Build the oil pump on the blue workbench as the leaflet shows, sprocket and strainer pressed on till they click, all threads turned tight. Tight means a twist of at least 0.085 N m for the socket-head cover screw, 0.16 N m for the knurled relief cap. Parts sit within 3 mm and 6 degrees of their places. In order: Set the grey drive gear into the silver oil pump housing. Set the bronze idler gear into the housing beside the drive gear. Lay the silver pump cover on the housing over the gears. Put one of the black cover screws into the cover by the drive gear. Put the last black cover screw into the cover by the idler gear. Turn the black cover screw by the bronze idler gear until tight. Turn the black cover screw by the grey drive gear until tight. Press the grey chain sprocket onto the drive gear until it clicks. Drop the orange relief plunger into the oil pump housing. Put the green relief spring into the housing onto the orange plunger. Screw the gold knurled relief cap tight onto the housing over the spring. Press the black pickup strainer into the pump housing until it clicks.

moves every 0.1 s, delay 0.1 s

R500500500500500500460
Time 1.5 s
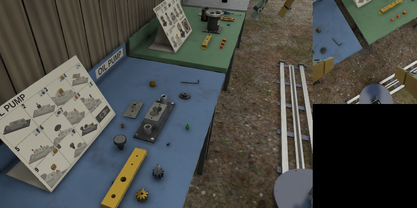C537 R625592537476595518585511551176e707431460

R497500496500500500460
R493499489500499500460
R485499478500498500460
R476498466501496500460
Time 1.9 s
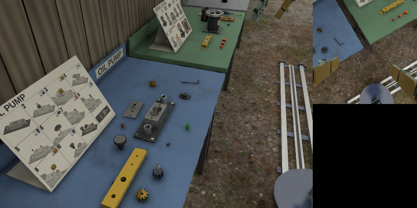C537 R623591534476595518585511551147e707431459

R470499459501494501460
R468501456501494501460
R469504456501493502460
R469506456501493502460
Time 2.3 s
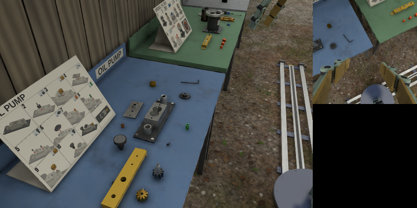C537 R610591517476595521581508558089e706431456

R471507457501493502467
R471510458501492502500
R472512458501492503500
R473513457501492503500
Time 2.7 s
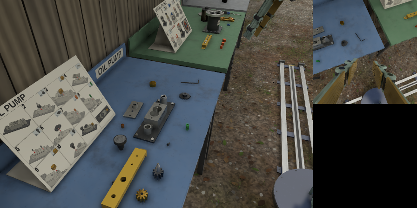C537 R597595499473593523575506566049e700431454

R471513456502492503500
R471514456502492503500
R472515457502492504500
R473515459503491504500
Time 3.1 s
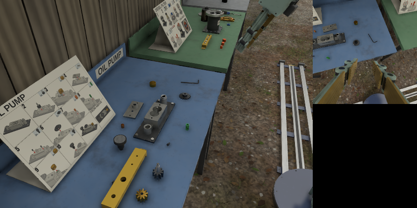C537 R585600480467591526568503573049e690433451

R474514461503491504500
R479512469502493503500
R490506484
R497501497498498502500
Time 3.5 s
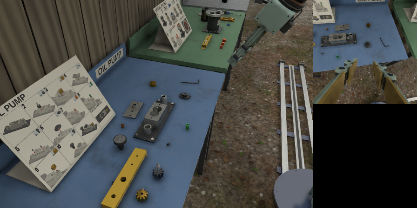C537 R575605465462588529560500580049e678436445

hold
hold
R500501501
R500502505500501500500
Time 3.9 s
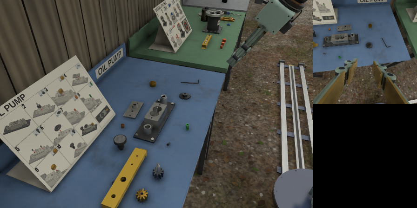C537 R575605466460588527559503581049e678436446

R497505512501503499500
R489512520503505499500
R479518524505506499500
R466521514508505501500
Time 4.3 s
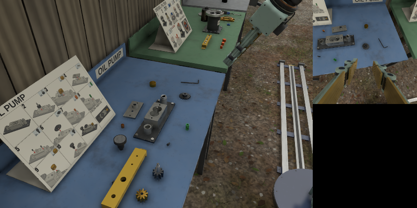C537 R571609472462587531563500577049e672437447

R457521499510503503500
R452518481510499505500
R452515469509496507500
R456512460507495508500
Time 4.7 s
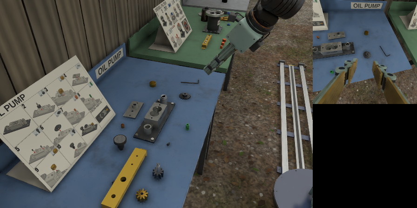C537 R553618470461582542565493575049e649446442

R459512456505493508500
R462510453504492508500
R465510449504492509500
R467512446503491508500
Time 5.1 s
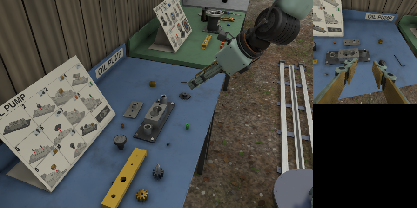C537 R536623451450574545559492580049e634456428

R470512444502490508500
R473511444501490508500
R476512443501490508500
R478513443500490508500
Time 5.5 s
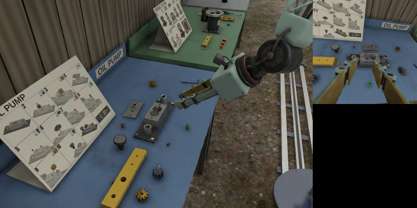C537 R523629428437566541550494586049e625465413

R481514442500490507500
R484514442499490506500
R486516442499490506500
R488518445499490506500
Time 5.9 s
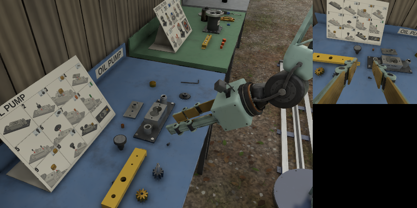C537 R515635403428560533540497592049e619474398

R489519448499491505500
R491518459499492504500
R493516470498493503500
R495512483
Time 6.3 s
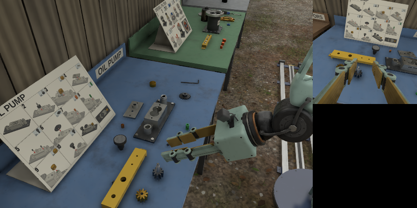C537 R510643384421556525530499595049e615485385

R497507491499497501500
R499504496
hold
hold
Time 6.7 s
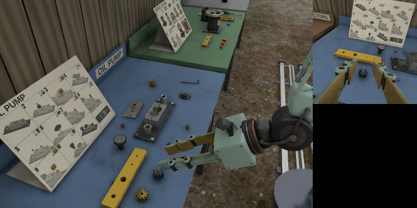C537 R509646381419555523527500596049e612489383

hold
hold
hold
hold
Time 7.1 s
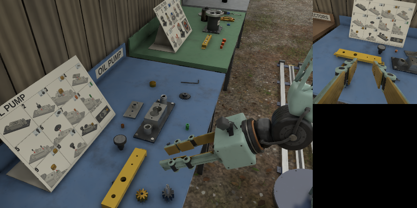C537 R509646381419555522527501596049e612489383

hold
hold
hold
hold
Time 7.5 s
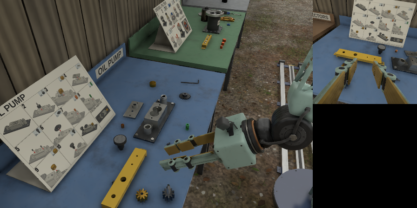C537 R509646381419555522527501596049e612489383

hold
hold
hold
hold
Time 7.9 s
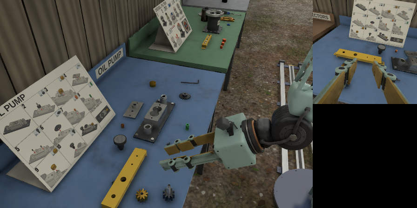C537 R509646381419555522527501596049e612489383

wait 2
R500498499500500500490
R501496498500499500500
R502496494500498500500
R504498489500497500500
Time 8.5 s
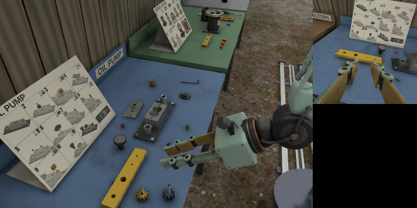C537 R510645380419555521526501597039e613488383

R506501483500497500500
R508503479500496500500
R508506477500495500500
R508508477500495501500
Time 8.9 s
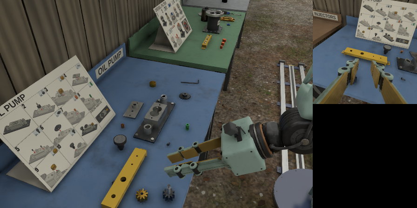C537 R512645372418555517520500598039e615488380

R506510479500495501500
R503511483500496500500
R500508489499497500500
R499506494499498500500
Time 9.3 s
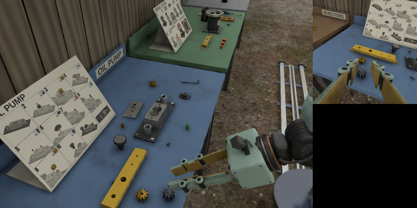C537 R514650364417554512514500599039e615491375

hold
hold
hold
R500500500
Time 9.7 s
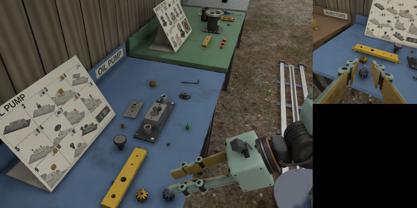C537 R514651363417554511513501599039e614493374

R500501500
R498504500
R495509501501499500500
R491514502
R490516502
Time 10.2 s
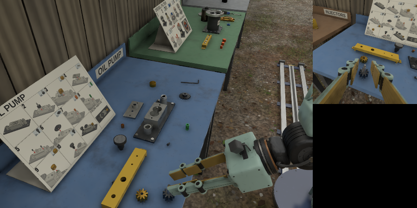C537 R513653363417554511513500599039e613494374

R491515502500500499500
R493512501
R496507501
R498505500
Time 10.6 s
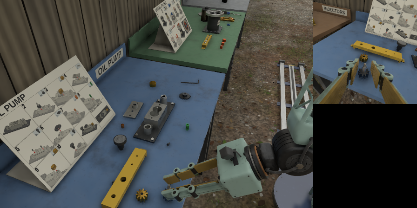C537 R509659364417555511513500599039e608500373

hold
hold
hold
R500500501500500500460
hold
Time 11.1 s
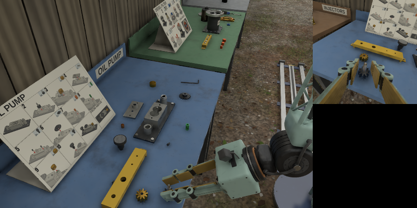C537 R509660364417555511513500599039e607501373

R500500500
hold
hold
hold
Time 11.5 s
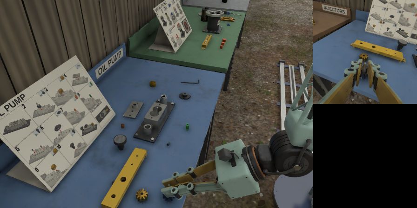C537 R509660364417555511513500599011e607501373

hold
hold
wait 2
R500497500
R500494500
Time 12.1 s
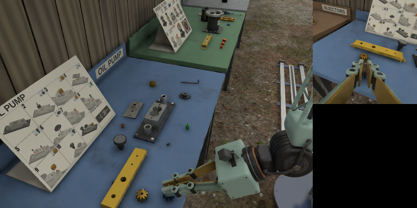C537 R509660364417555511513500599010e607501373

R500487502
R499482507500501500500
R498479518500503500500
R496480528499505499500
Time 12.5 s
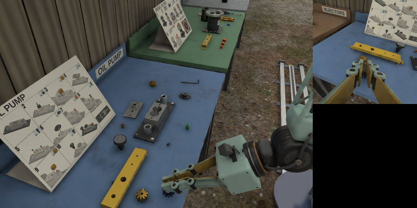C537 R508655365417555511513500599010e609497376

R495484542500506499500
R493487553500507500500
R492490558500507501500
R492491560501508500500
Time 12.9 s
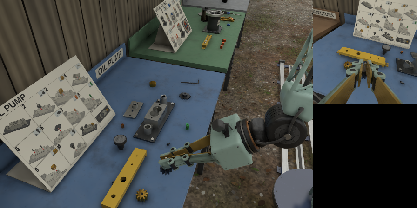C537 R506648383419556517521500598010e609489387

R492492561501508500500
R492494562501508500500
R492495562501508501500
R492495561501508501500
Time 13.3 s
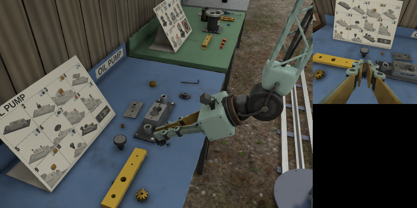C537 R503645410421556525531500595010e606486402

R492496560501508501500
R492498559501508501500
R492502555501508501500
R493505548501507501500
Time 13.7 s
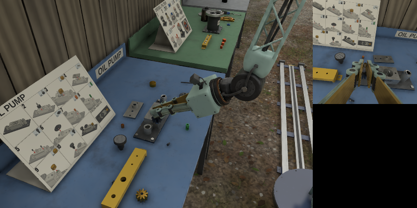C537 R500643437424555534541500591010e601485417

R495509535501506501500
R498512521
R499512510501503500500
R500509503
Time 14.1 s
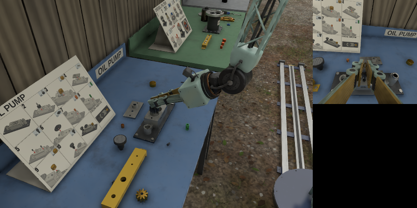C537 R497647453426555540548501588010e596489426

R500504499
hold
R500500500
hold
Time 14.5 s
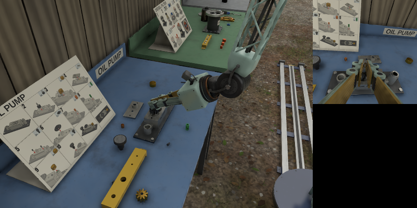C537 R497650454427555542549500587010e595491425

hold
hold
R501501500
R501502500
R501503501
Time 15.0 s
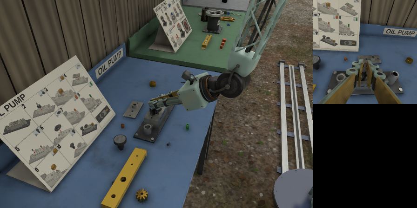C537 R498650454427555541549500587010e595491425

R501504501
R500505500
R500505500
R500505500
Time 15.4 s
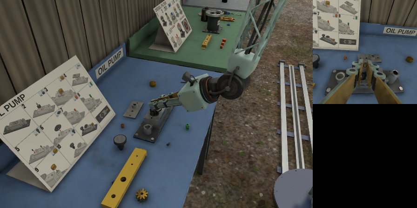C537 R498652454427555541549500587010e593492425

R500505500
R500505500
R500505500
R500505500
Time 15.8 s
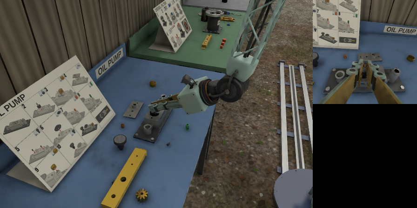C537 R498654454427555541549500587010e592494425

R500505500
R501505500
R500504500
R500502500
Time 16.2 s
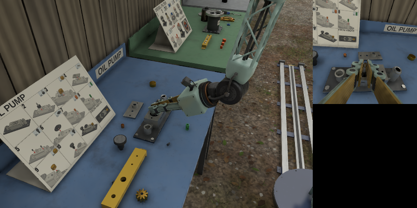C537 R498656454427555541549500587010e590496425

hold
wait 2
R500500500500500500510
hold
hold
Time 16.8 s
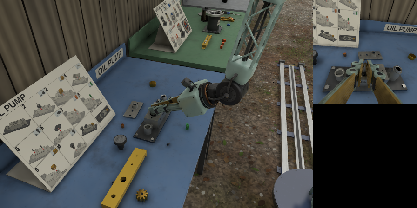C537 R498657454427555541549500587010e590497425

hold
hold
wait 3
R501497499
R502493499
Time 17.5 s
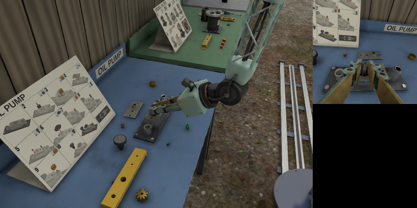C537 R498657454427555541549500587020e590497425

R503486498
R503482497500500500535
R503480495
R502481490
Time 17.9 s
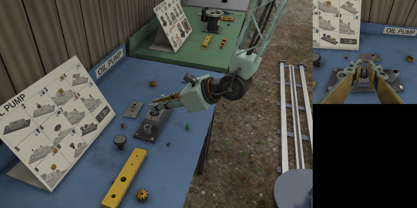C537 R499650453427554541549500587020e594492424

R500484478
R499488465
R498494453501500500500
R497498445
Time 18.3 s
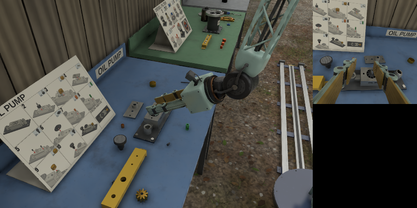C537 R499644441427555541549500587055e599487418

R497501440500499501500
R497503439
R497504438
R496504437
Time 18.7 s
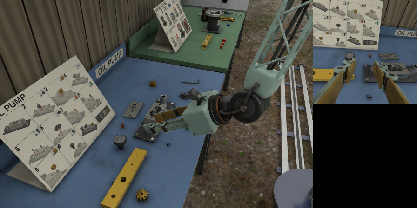C537 R498645415427554541549500587055e602490401

R497505438
R497506438500499501500
R496506438
R495509440
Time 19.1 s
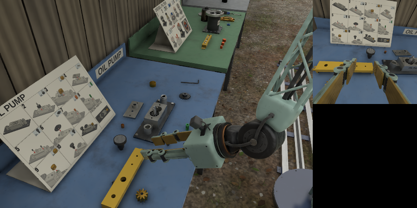C537 R496647388427553542549499587055e606496382

R495511446499498501500
R495512455
R494513469
R494514482
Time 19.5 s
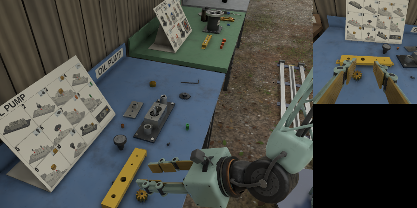C537 R494652365426553542549500587055e607506368

R495512494
R497508499
hold
hold
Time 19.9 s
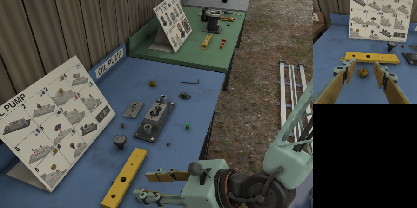C537 R492657362426553541548500588055e606512364

hold
hold
R498504501
R496509502
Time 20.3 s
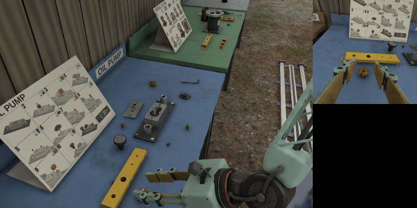C537 R492657362425553540548501588055e606511365

R494515503501500500500
R494518504
R494517503
R495512503
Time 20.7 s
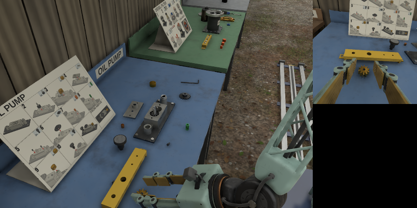C537 R490663364426553541548500588055e602516364

R498508502
R499505501
R499502500
hold
